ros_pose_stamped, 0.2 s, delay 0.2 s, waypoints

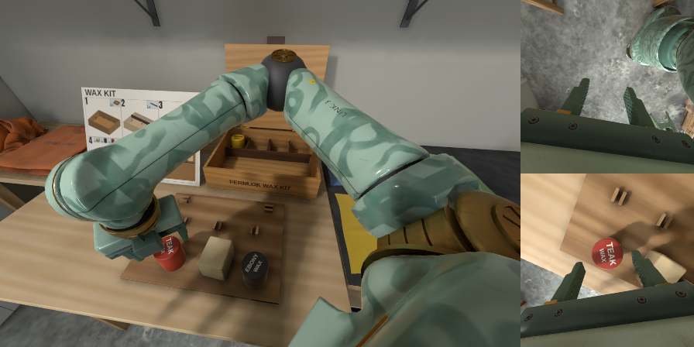R 462 -62 98, 22 -6 -97, -26 -97 0, 73. L 378 240 238, -1 0 -100, -94 -34 1, 54. Base. Head -46 40. Camera 189 -61 441, 53 -55 -64, -72 -70 0
right_pose: {position: {x: 0.4625, y: -0.0617, z: 0.0976}, orientation: {x: 0.984, y: -0.131, z: 0.116, w: 0.016}}
right_gripper: {position: 0.0734}
left_pose: {position: {x: 0.3781, y: 0.2398, z: 0.2379}, orientation: {x: 0.820, y: -0.572, z: -0.004, w: 0.000}}
left_gripper: {position: 0.0544}
base: {forward: 0.0000, left: 0.0000, turn_left: 0.000}
head: {pan: -0.802, tilt: 0.699}

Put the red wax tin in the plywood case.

right_pose: {position: {x: 0.4678, y: -0.0643, z: 0.0756}, orientation: {x: 0.984, y: -0.131, z: 0.116, w: 0.016}}
right_gripper: {position: 0.0696}
left_pose: {position: {x: 0.3784, y: 0.2387, z: 0.2383}, orientation: {x: 0.821, y: -0.570, z: -0.004, w: -0.002}}
base: {forward: 0.0000, left: -0.0003, turn_left: 0.001}
head: {pan: -0.803, tilt: 0.702}
